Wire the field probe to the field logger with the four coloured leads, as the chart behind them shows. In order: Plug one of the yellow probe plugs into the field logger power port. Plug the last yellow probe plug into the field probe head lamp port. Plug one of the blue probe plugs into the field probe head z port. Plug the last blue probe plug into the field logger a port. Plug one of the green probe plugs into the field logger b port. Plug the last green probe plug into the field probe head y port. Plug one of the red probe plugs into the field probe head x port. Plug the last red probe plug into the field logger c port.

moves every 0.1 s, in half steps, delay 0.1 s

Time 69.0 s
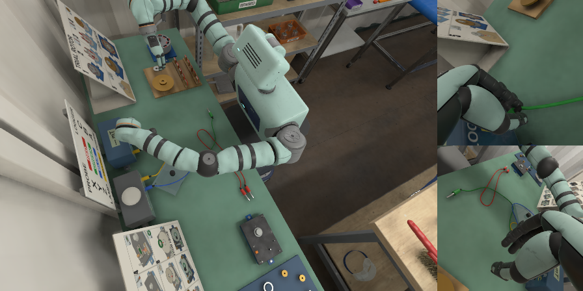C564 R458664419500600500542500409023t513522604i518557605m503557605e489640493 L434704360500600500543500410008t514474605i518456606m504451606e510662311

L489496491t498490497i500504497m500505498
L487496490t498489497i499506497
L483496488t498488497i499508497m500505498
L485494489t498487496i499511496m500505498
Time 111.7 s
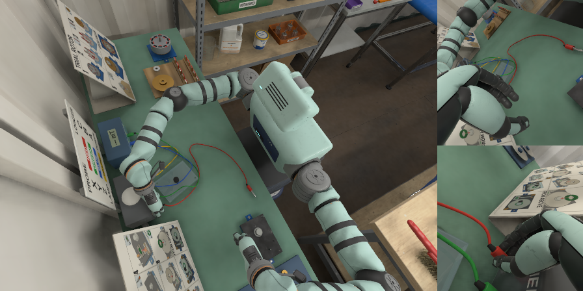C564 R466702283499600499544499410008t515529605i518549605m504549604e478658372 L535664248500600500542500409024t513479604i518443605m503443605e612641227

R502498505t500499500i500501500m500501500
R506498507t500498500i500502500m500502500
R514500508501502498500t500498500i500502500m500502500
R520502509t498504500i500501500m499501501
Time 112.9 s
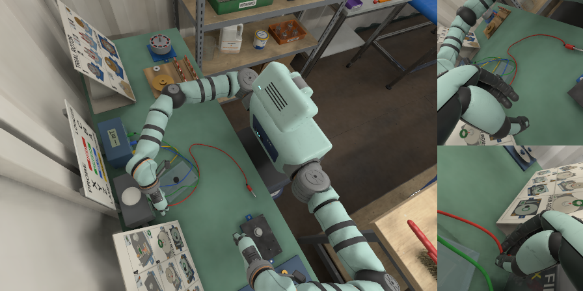C564 R471703284500600500543500410005t513532604i517549604m503550605e476658375 L535664248500600500542500409024t513479604i518443605m503443605e612641227

R488498497t501512496i499494498
R485498495t500513495i499493497m500496498
R483498494t498515494i499493497m500495498
R483496494
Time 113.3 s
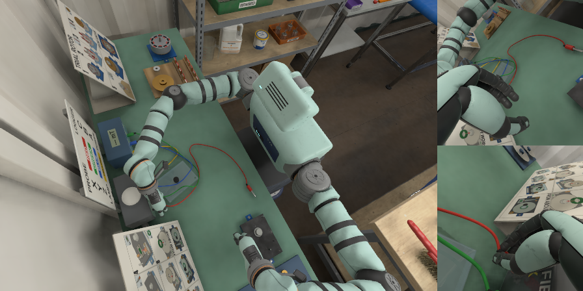C564 R469703284501600500543500410004t518532604i518547604m503550605e477658373 L536664249500600500542499409024t513479604i518443605m503443605e612641227

R479496493t495515494
R477498494
R477498494t494515494
hold
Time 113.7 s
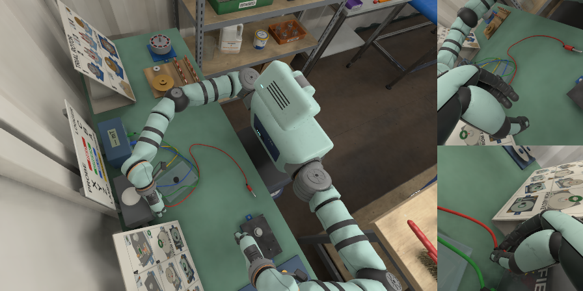C564 R468703283501600500543500410005t521532604i518548604m503549605e478659371 L536663249500600499542499409024t513479604i518443605m503443605e611641227

hold
hold
hold
R499496502t494515495
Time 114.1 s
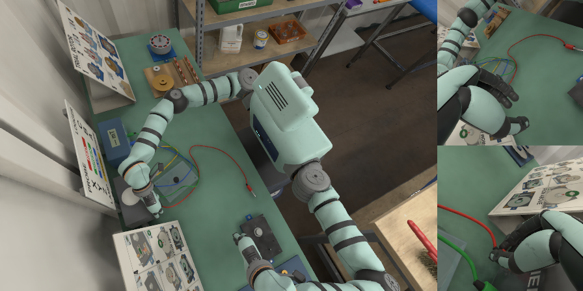C564 R466703282501600500543500410005t523531604i518549605m503549605e478659370 L535664248500600500542499409024t513479604i518443605m503443605e612641227

R501498503t494510497i500495498m501498499
R503498503t494500500i500501500m501503500
R504498506t493493500i500505500m500505500
R509496509t492492500i500506501m500505500
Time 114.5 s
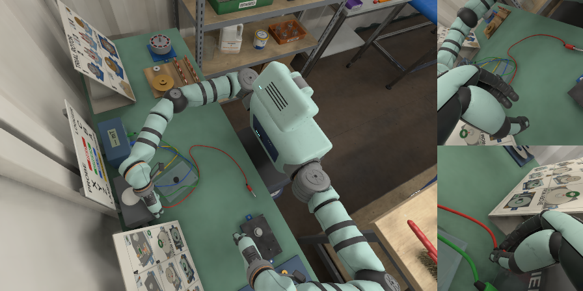C564 R466703282500600500543500410006t522531604i518549605m503550605e478658371 L535664248500600500542500409024t513479604i518443605m503443605e612641227

R515496511t492499500i500503501m500498500
R515496511t496500500i500502500
R514496508t498500500
Rm500495500
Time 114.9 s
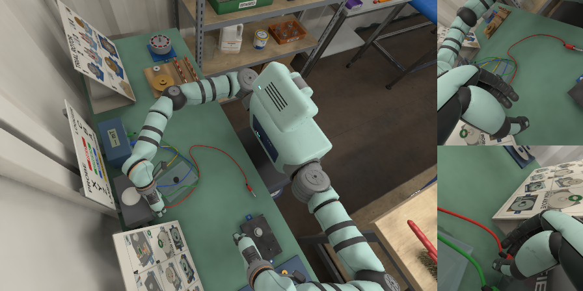C564 R468703283500600500543500410015t514526604i518554605m504552605e477658374 L535664248500600500542500409024t513479604i518443605m503443605e612641227

R505498504t500506498i500496499m500499499
Rt501514496i500491498m500497498
R498498504t502519493i499488496m500496497
R495496502t501513496i499492498m500497499
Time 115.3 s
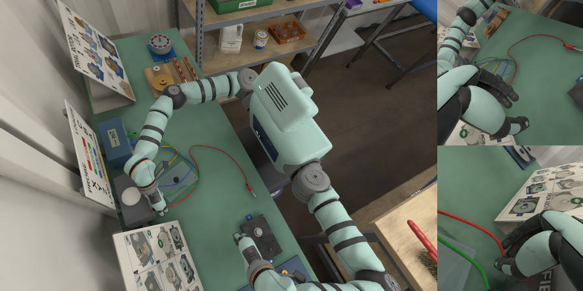C564 R469703284500600500543500410008t513530603i518552604m504550605e477658374 L535664248500600500542500409024t513479604i518443605m503443605e612641227

R490496498t501512496
R486496496t501513495i500492498m500495498
R482498496t501514495i500491497m500494498
R482498496
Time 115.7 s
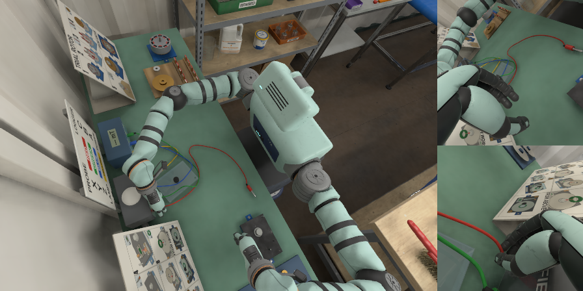C564 R468703283501600500543500410004t516533603i517549604m504551605e477658373 L536664249500600500542500409024t513479604i518443605m503443605e612641227

R482498496
Rt496514494i499492497m500493497
Rm500492497
hold
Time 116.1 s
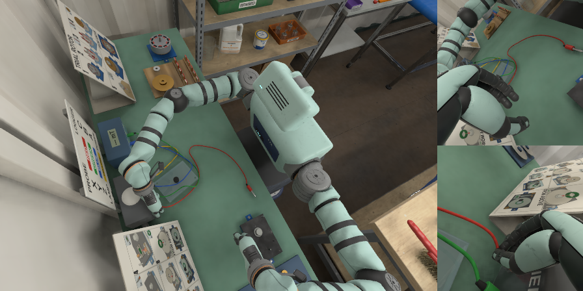C564 R466703283501600500543500410003t520534603i518548604m503551606e478658371 L536664249500600500542499409024t513479604i518443605m503443605e612641227

R492500498499502502500
hold
Rt496513495
R495500502t495507497i500497499m501496498
R498500504t493496500i500504501m500502499
R499498502t493488501i500509501m500506499
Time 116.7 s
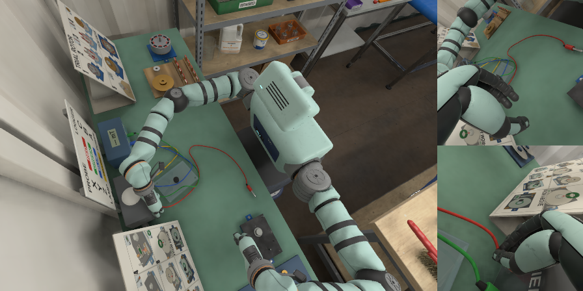C564 R466703283500600500543500410003t520534603i517547604m503551606e478658371 L536664248500600500542500409024t513479604i518443605m503443605e611641227

R503492503t493488502i500510502m500506500
R506480507t493488501i500508501m500505500
R516468509500498500500t497494500i500503500
R535462514500490500500t500499500
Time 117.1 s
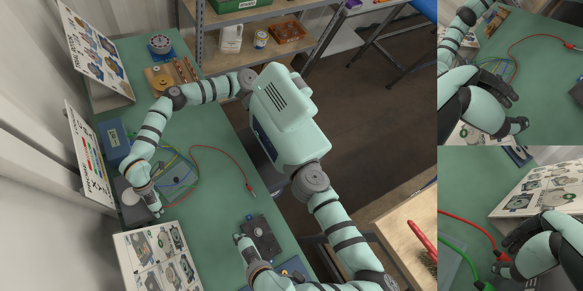C564 R467701283500600500543500409024t512521605i517558606m503557605e477657372 L535664248500600500542500409024t513479604i518443605m503443605e612641227

R554460521500480500500
R574462525500462500500
R593466527500444500500
R608470528500436500500
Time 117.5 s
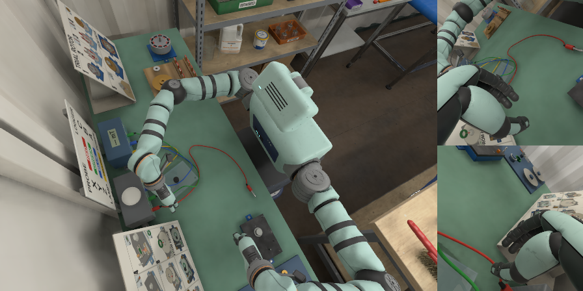C564 R480693287499600499561500421024t512521605i517558605m503558605e477652376 L535664248500600500542500409024t513479604i518443605m503443605e612641227

R615476528501432498500
R618482530501430498500
R618486530501430498500
R618490530501430498500
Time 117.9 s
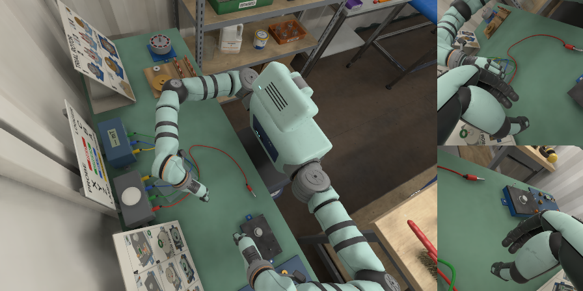C564 R505689293499600499592500461024t512521605i517558605m503558605e478649373 L535664248500600500542500409024t513479604i518443605m503443605e612641227

R619494528501428498500
R619502528503430499500
R617506527502432501500
R609512526500434500500
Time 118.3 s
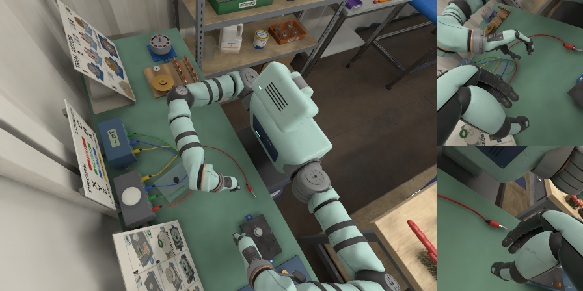C564 R530689299499600499599501512024t512521605i517558605m503558605e484647364 L535664248500600500542500409024t513479604i518443605m503443605e612641227

R599520523501440498500
R585528521501454498500
R567532517500468500500
R543536511500482500500
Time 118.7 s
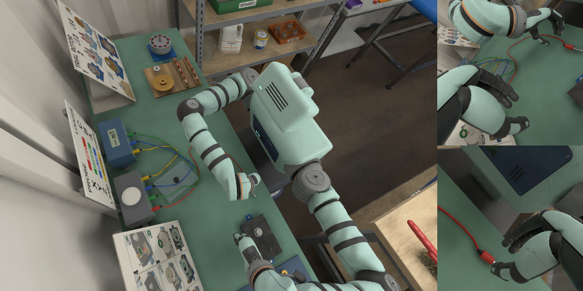C564 R550694303499600500586501551024t512521605i517558605m503558605e493647352 L535664248500600500542500409024t513479604i518443605m503443605e612641227

R525534507
R513520506
hold
hold
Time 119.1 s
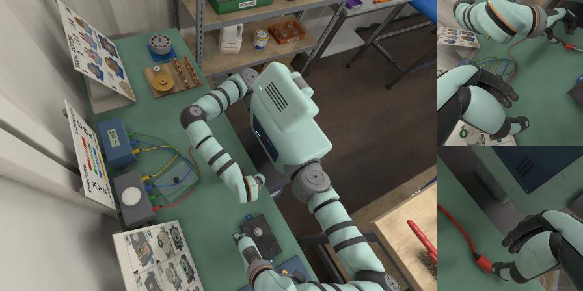C564 R555700304499600500583501555024t512521605i517558605m503558605e496651348 L535664248500600500542500409024t513479604i518443605m503443605e612641227

R501498503
R499502502
R498522504
R497540505501500498500
R500542504
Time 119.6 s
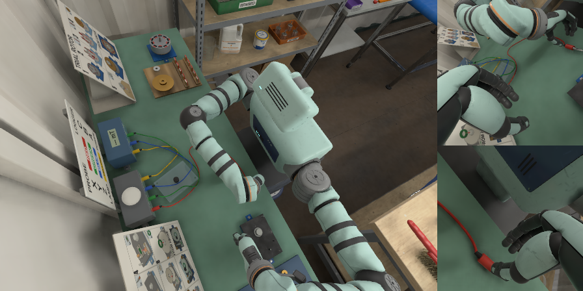C564 R555703304500600500584501555024t512521605i517558605m503558605e495652348 L535664248500600500542500409024t513479604i518443605m503443605e612641227

R501536503
R501522503
R501512503t500503500i500498500m500498500
R501506503t500506500i500496500m500496500
